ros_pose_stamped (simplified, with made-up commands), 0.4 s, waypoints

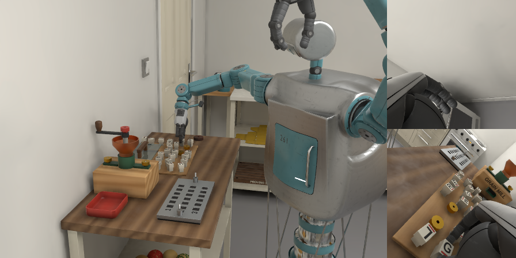R 246 -614 891, 0 0 -100, 63 77 0, 11, tips 15 28 124, 15 64 125, 6 43 74. L 451 300 1406, 0 0 -100, -100 0 0, 45, tips 15 -17 124, 21 -77 125, 4 -77 125. Base. Camera 985 899 1471, -45 -84 -30, -89 47 1
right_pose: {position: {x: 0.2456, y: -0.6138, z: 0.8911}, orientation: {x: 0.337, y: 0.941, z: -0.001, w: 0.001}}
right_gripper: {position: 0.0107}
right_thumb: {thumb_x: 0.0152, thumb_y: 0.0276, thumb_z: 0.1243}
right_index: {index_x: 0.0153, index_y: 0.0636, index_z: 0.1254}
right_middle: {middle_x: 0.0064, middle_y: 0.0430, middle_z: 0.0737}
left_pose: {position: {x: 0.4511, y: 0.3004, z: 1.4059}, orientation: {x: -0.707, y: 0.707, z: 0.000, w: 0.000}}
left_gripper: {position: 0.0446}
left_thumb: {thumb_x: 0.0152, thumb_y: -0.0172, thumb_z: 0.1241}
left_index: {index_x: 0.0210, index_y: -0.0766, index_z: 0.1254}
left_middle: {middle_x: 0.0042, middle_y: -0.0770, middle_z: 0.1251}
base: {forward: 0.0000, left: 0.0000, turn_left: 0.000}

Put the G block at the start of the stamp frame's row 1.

right_pose: {position: {x: 0.2466, y: -0.6117, z: 0.9131}, orientation: {x: 0.342, y: 0.940, z: -0.001, w: 0.001}}
right_gripper: {position: 0.0000}
right_thumb: {thumb_x: 0.0162, thumb_y: 0.0402, thumb_z: 0.1209}
right_index: {index_x: 0.0167, index_y: 0.0516, index_z: 0.1217}
right_middle: {middle_x: 0.0064, middle_y: 0.0435, middle_z: 0.0687}
left_pose: {position: {x: 0.4512, y: 0.3002, z: 1.4060}, orientation: {x: -0.708, y: 0.707, z: 0.000, w: 0.000}}
left_gripper: {position: 0.0447}
left_thumb: {thumb_x: 0.0154, thumb_y: -0.0171, thumb_z: 0.1241}
left_index: {index_x: 0.0210, index_y: -0.0764, index_z: 0.1252}
left_middle: {middle_x: 0.0042, middle_y: -0.0774, middle_z: 0.1249}
base: {forward: 0.0001, left: 0.0001, turn_left: 0.000}
